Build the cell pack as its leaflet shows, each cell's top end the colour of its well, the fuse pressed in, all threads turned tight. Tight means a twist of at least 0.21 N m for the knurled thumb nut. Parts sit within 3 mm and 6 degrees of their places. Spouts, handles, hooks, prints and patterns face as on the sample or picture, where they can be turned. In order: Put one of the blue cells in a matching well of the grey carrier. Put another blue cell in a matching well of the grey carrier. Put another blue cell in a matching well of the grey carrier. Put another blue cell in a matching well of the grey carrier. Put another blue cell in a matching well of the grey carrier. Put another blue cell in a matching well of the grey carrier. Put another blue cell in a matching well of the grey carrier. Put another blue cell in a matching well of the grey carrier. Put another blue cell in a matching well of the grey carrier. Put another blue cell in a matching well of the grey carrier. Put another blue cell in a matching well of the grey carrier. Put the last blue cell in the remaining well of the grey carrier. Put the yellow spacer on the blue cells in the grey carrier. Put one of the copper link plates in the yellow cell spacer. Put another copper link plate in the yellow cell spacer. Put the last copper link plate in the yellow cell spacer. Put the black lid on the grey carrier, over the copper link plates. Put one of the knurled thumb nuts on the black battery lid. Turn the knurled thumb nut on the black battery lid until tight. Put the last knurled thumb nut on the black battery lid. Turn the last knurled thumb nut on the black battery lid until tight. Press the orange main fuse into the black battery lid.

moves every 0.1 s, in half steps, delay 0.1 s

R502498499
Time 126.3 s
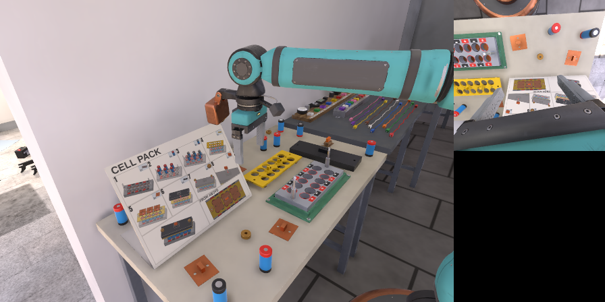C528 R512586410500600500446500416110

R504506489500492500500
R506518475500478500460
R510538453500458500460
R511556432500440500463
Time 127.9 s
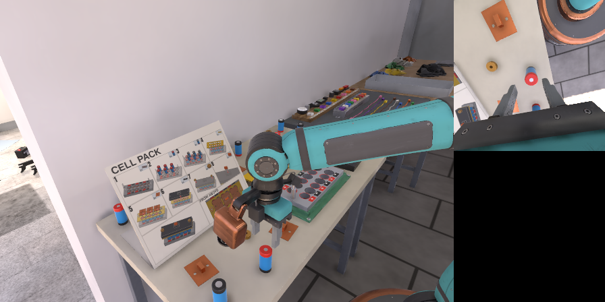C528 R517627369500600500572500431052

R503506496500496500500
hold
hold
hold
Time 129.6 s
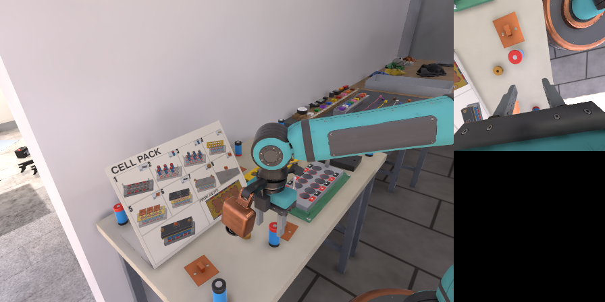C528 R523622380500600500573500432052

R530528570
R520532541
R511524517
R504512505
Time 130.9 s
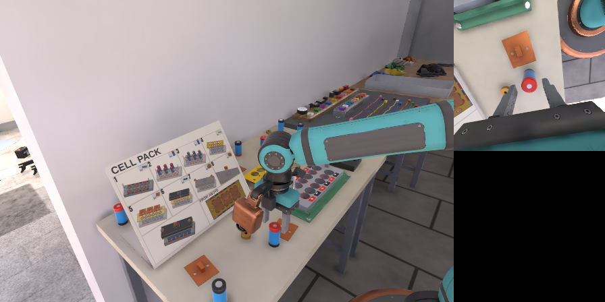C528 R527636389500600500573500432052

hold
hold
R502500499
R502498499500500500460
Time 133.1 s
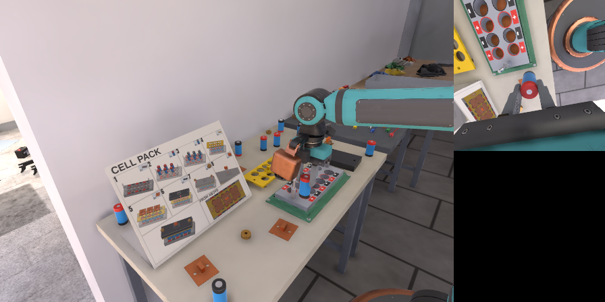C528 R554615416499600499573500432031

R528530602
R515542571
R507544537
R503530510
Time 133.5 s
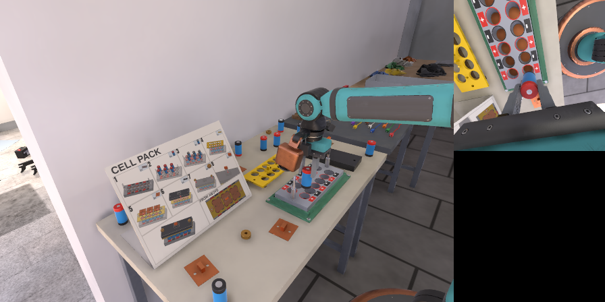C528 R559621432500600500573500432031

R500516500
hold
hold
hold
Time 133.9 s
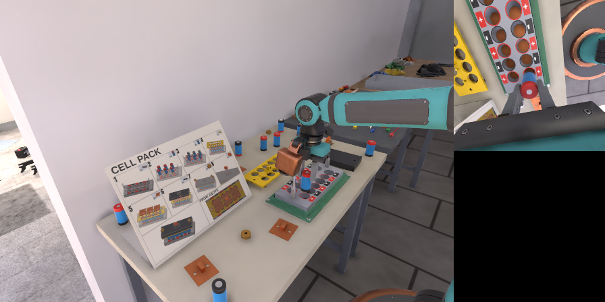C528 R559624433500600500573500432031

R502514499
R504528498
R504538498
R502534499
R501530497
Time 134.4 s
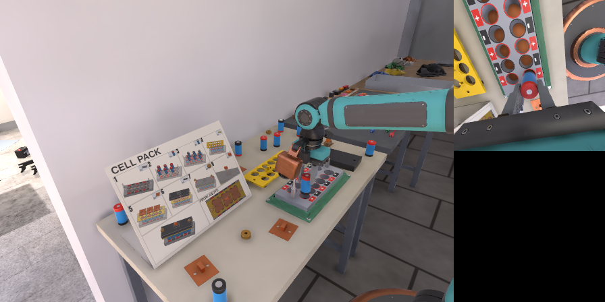C528 R559628433500600500573500432031

R501528497
R501526497
R502524499
hold
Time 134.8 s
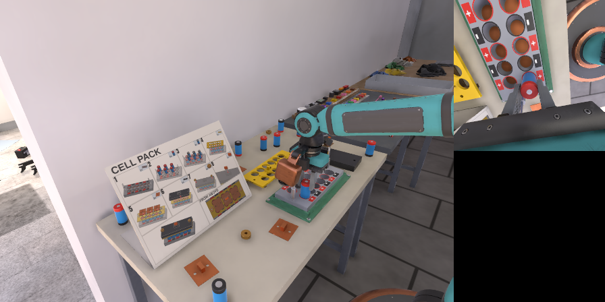C528 R559634432500600500573500432031

R502506499
hold
hold
hold
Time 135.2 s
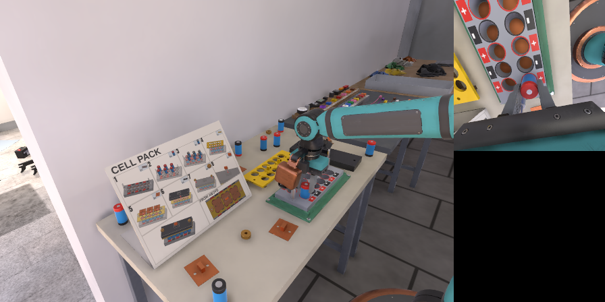C528 R559635432500600500573500432031

hold
R502498499500500500510
R502498499500500500509
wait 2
R501494497
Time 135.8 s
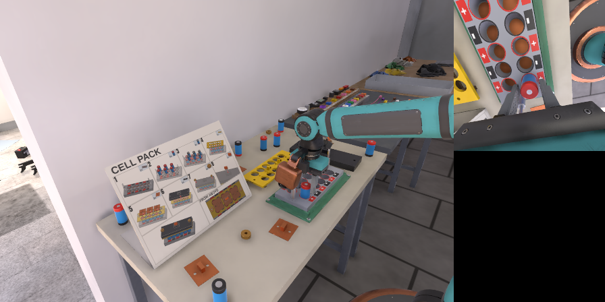C528 R559635433500600500573500432040

R501474497
R500446500
R499410503
R495382504500500500512
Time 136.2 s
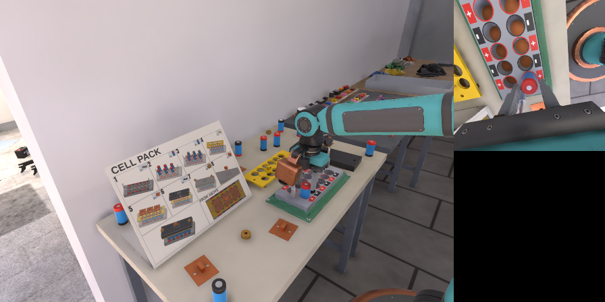C528 R559628433500600500573500432040

R491366509
R486360516
R477362527
R467368536500498500500
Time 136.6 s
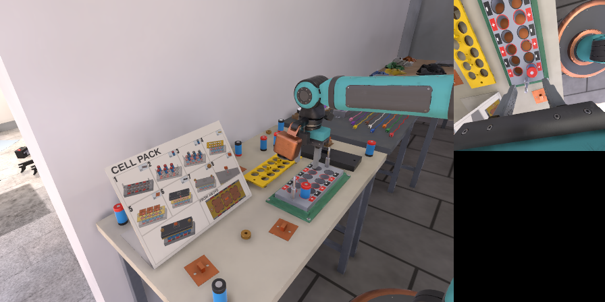C528 R557605435500600500573500432052

R455376549502496499500
R445386560
R434400575504494498500
R426416585503492496500
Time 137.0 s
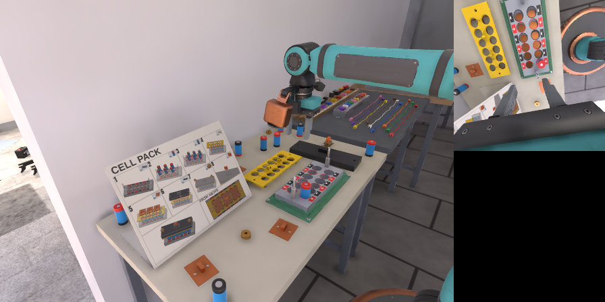C528 R549585445500600501575500434052

R417434594505488496500
R411448600505488496500
R408464603507488496500
R407476606507488496500
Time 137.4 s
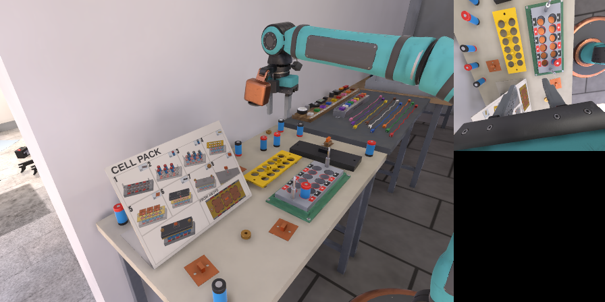C528 R534575461503600503579500439052

R405488607507488496500
R404498608507488496500
R404508608505488497500
R405518607505488497500
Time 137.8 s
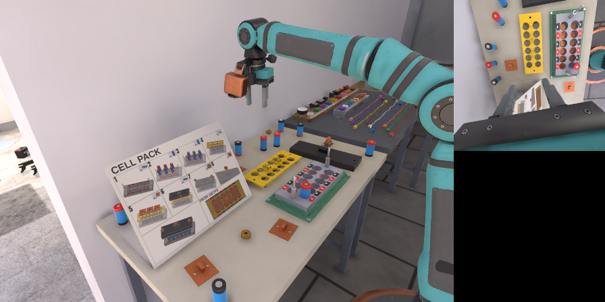C528 R518574480505600507583500444052

R408532603507488496500
R411544600507488496500
R414560593507486496500
R421572588507488496500
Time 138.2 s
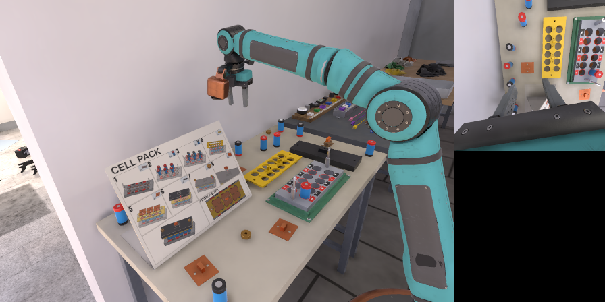C528 R505580495506599510586500450052

R433582573505488497500
R445584560506490499500
R459582544506490499500
R468580536506492499500
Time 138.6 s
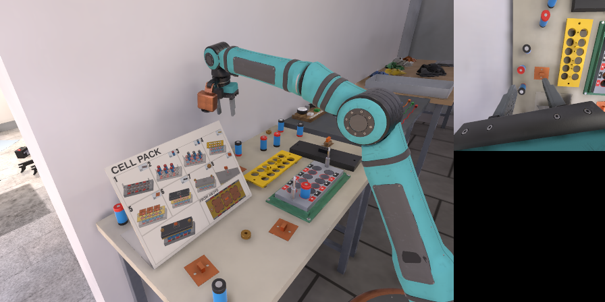C528 R493596509507599514590500456052

R477582525505492497500
R481586520504492498500
R486584516504492498500
R490578512504492500500
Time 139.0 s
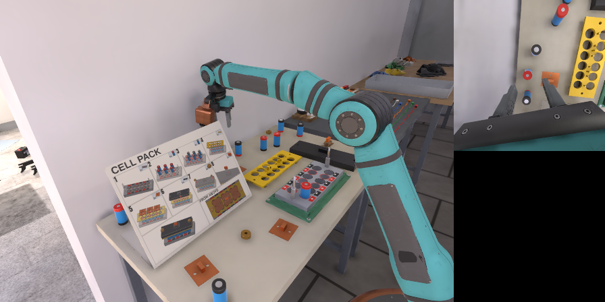C528 R489609513508598516592499460052

R492572506504492500500
R495568503
R496562502502494499500
R500552500502496499500
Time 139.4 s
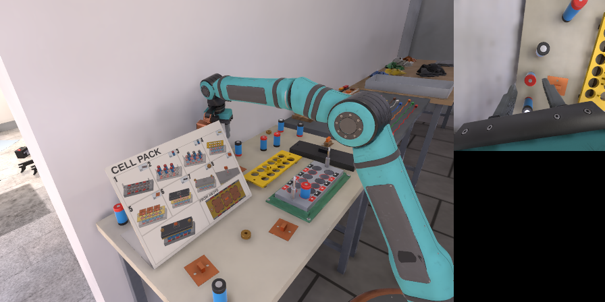C528 R488622515507598518593500464052

R500532500
hold
hold
hold
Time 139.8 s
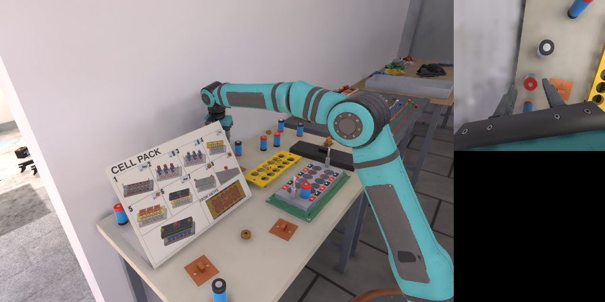C528 R488627515507598519594500465052

hold
hold
R500496496
R499496494
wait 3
R503516496
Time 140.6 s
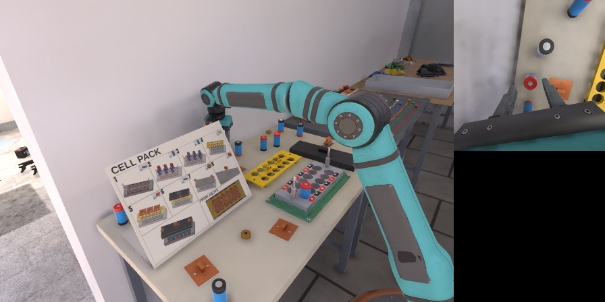C528 R487627515507598519594500465052

R502534495
R502548495
R500548496
R501538497
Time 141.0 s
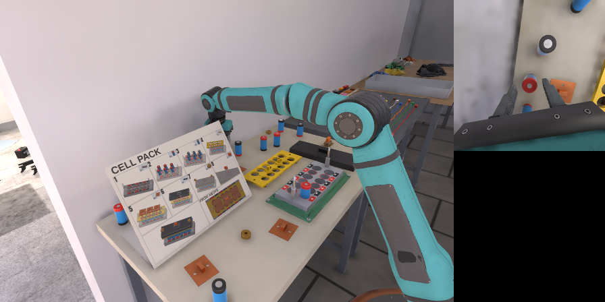C528 R488633515507598519594500465052

R499526498
R501512497
R501504497
hold
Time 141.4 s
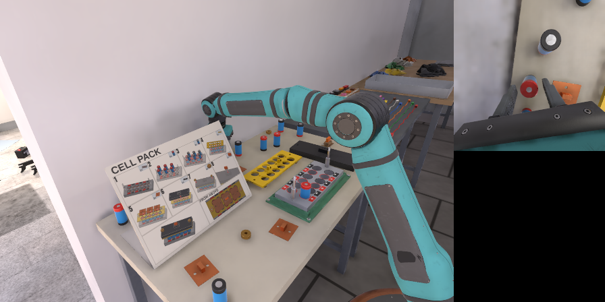C528 R488638514507598519594500465052

R501498497500500500460
R499498498500500500460
R501498497500500500460
R501496497500500500469
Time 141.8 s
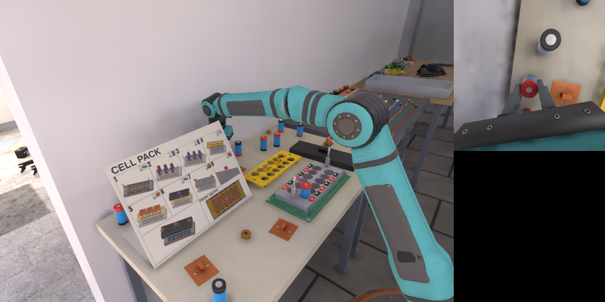C528 R488638514507598519594500465031

R501496497
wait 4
R501478497
R501458497
R503436496503502501500
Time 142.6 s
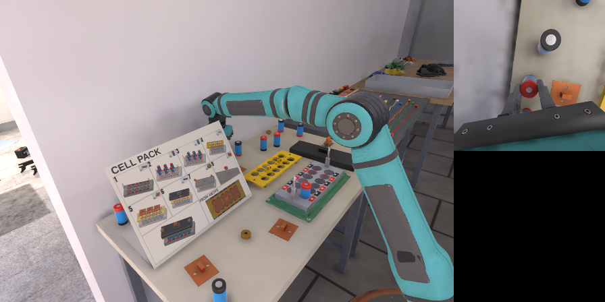C528 R487637515507598519594500465031

R503426496503504501500
R502422495502506499500
R504422494
R504420494500504500500
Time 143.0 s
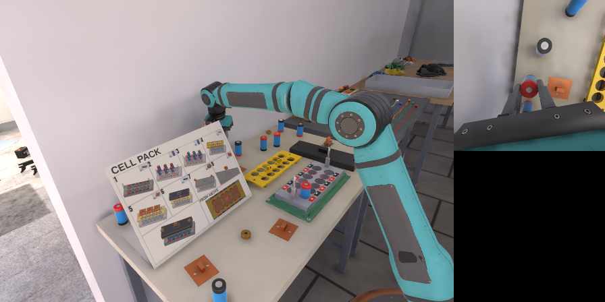C528 R488624514508598519593500463031

R505418493500504500500
R508414489500506500500
R509410487500506500500
R511408486500506500500
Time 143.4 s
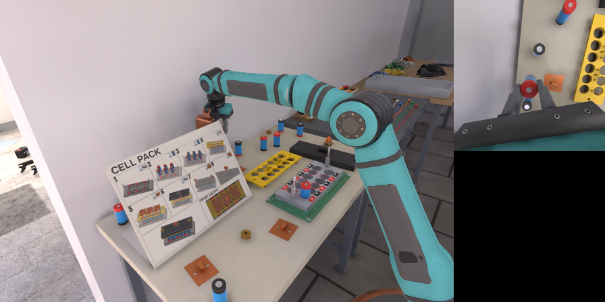C528 R489612513508598519592500460031

R514404482500506500500
R517406480500506500500
R520402477500506500500
R527396469500506500500
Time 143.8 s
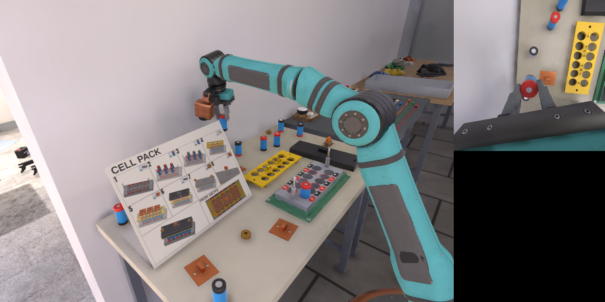C528 R491597511509598518590500457031

R533388459502506499500
R543386448502508499500
R551388437502508499500
R562400427500508500500
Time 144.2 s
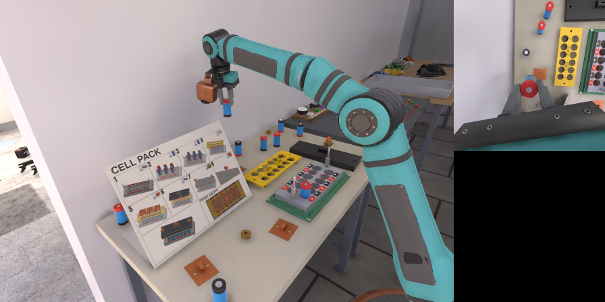C528 R498576503510598518588500453031

R571412418500508500500
R579430407500508500500
R585446400500510500500
R587466397500508500500
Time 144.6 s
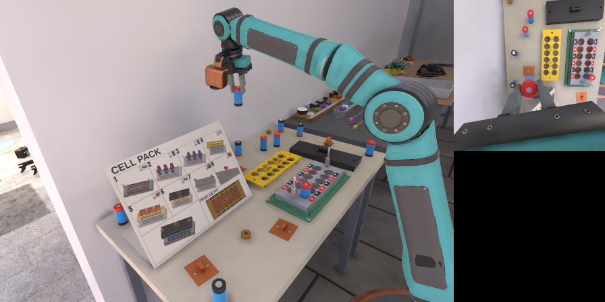C528 R510564488511598518586500449031

R591482395500508500500
R591498395500508500500
R591510395500510500500
R588526399498508501500
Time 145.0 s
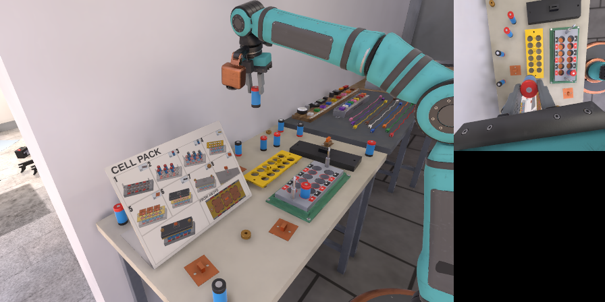C528 R525563470511598518583500445031

R585540400498508501500
R579558407498508501500
R574572415500508500500
R566590425499508498500
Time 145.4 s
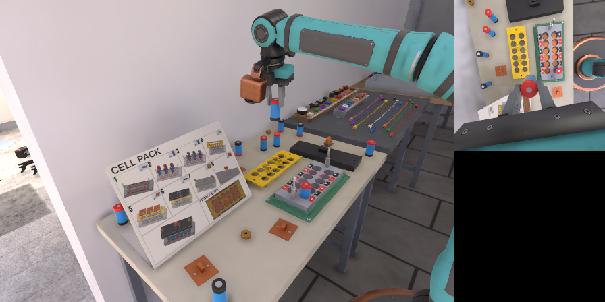C528 R537570456512598517581500441031

R557602434499508498500
R545614447500508500500
R537622457500508500500
R529626468498508501500
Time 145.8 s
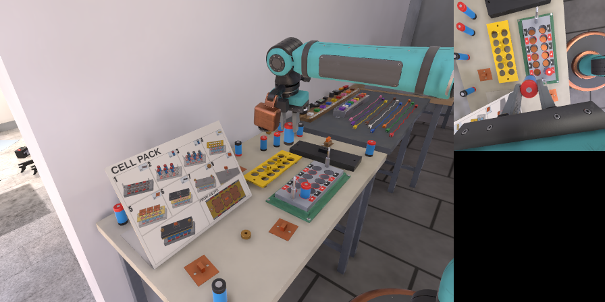C528 R547588445513598517578500438031

R522628476498508501500
R514628482498508501500
R510622488501508502500
R505598493
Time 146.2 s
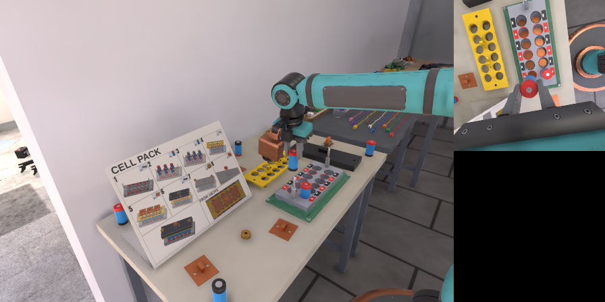C528 R550611442514598515575499434031

R505570496500504500500
R501536497
R501514497
hold
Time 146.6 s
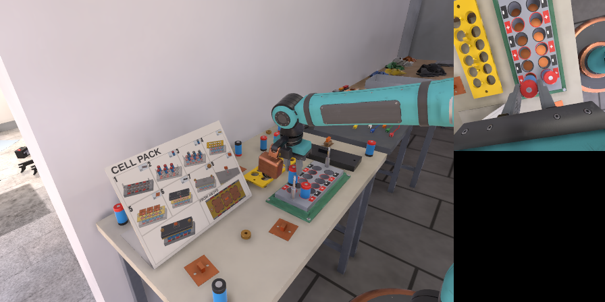C528 R550623441515598515573500432031

hold
R502514499
R502530499
R502538499
R502534499
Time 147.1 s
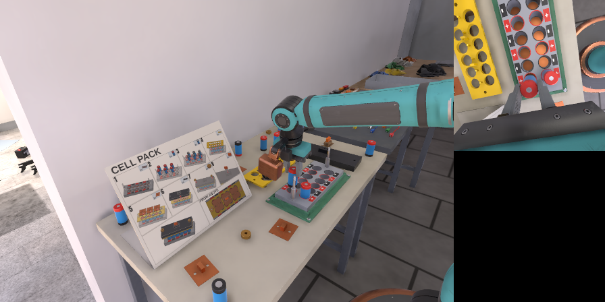C528 R550625441514598515573500432031

R502530499
R502528499
R501526497
R501524497
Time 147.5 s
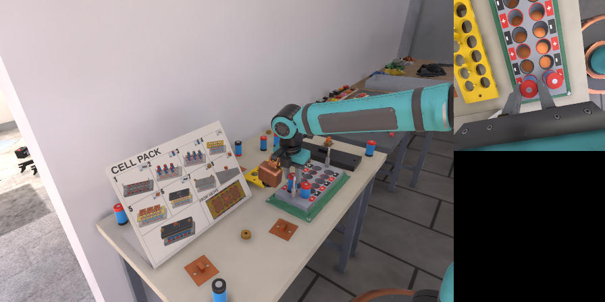C528 R550631441515598515573500432031

hold
hold
R502498499
hold
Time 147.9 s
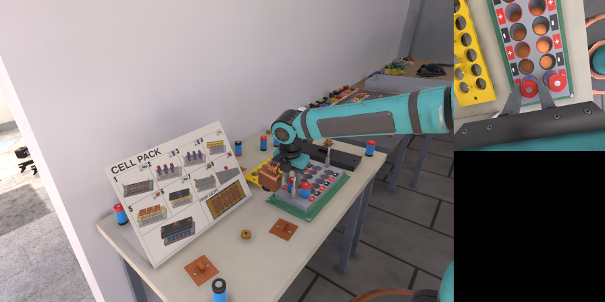C528 R550635441514598515573500432031

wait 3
R500498500
hold
hold
R502498499
hold
hold
R502498499501500502510
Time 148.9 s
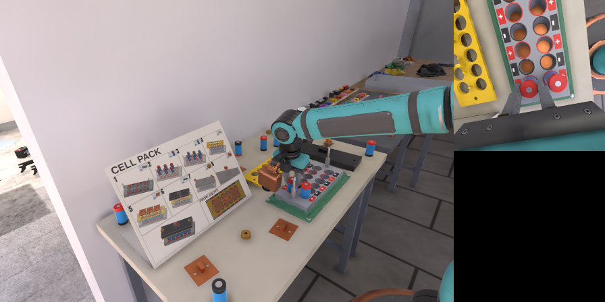C528 R550635441514598515573500432031

R502498499500500500509
hold
R502498499500500500500
R502488499
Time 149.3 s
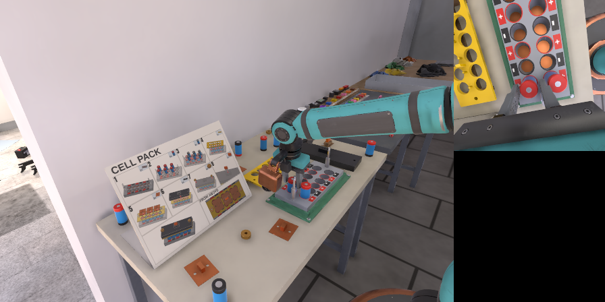C528 R550635441514598515573500432040

R502470499
R501446497
R501424497
R497418517
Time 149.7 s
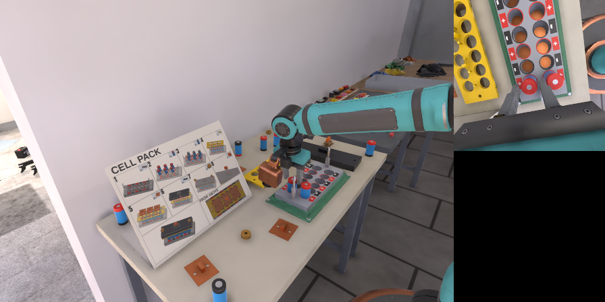C528 R550628441514598515573500432040

R494426552498500501500
R488446588495500504512
R485466614494500505500
R483478624494500505500
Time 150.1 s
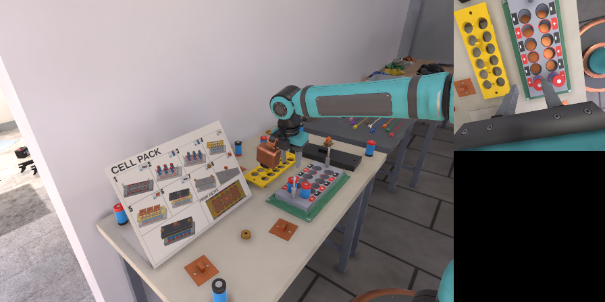C528 R549617453512598513573500432052

R483488629495500504500
R481492630495500504500
R481494630495500504500
R481496630495500504500
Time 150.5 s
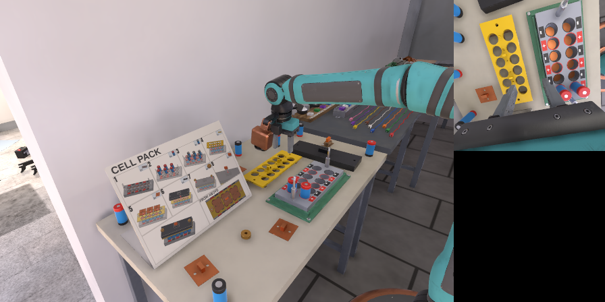C528 R546616475509599509573499432052

R483498629495500504500
R482500627496500506500
R482500627
R480502628496500506500
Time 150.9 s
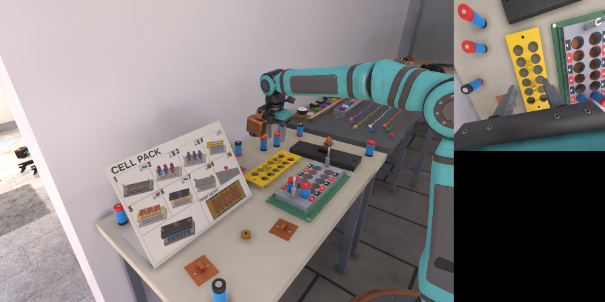C528 R542616497506600506573500432052

R482506627495500504500
R480510628495500504500
R481516625495500504500
R481524621496500506500
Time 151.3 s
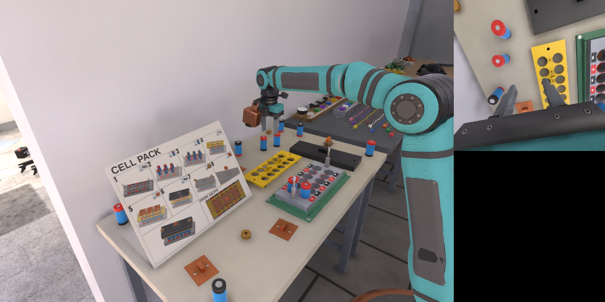C528 R539618520503600503573499432052

R484538613496500506500
R488546588
R492546557499500503500
R495534527
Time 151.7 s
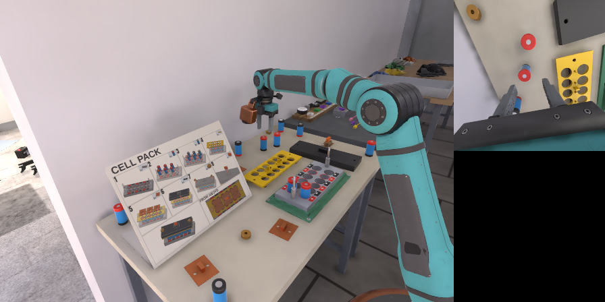C528 R537625537501600500573500432052

R499518507
R500504500500500500500
hold
hold
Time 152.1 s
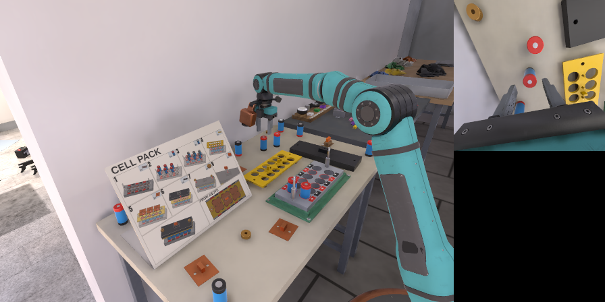C528 R537628538500600500573500432052

hold
hold
hold
R498496496
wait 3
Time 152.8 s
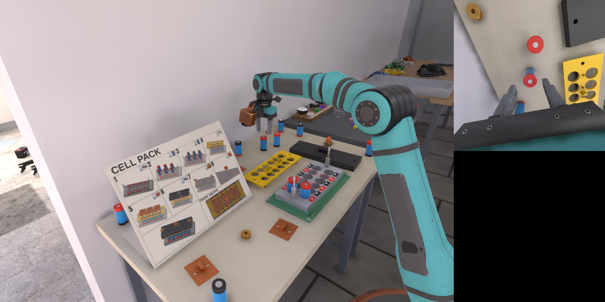C528 R537628538500600500573500432052

hold
R502516495
R501534493
R501550493
R500548496
